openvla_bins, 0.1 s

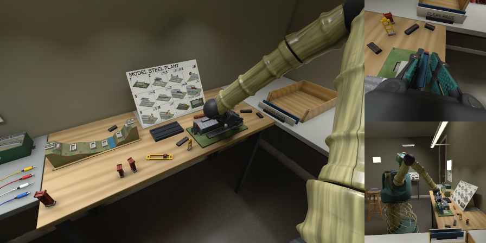R 281 -10 852, 66 18 73, 48 65 -59, 18. Base. Head -22 38. Camera 573, 0 -79 -61

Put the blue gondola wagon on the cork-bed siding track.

128 128 128 128 128 128 19 128 128 128 128 128
